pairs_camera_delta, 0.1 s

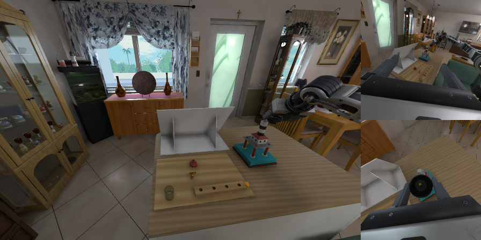R 403 -11 516, 15 33 93, 98 9 -19, 55. L -308 6 202, 82 -19 54, 56 42 -71, 110. Base. Camera 495, 0 -89 -45

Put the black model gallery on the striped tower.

R: position x=+2 y=-5 z=+10 grip=-9 | base forward=+0 left=+0 turn_left=+0.0
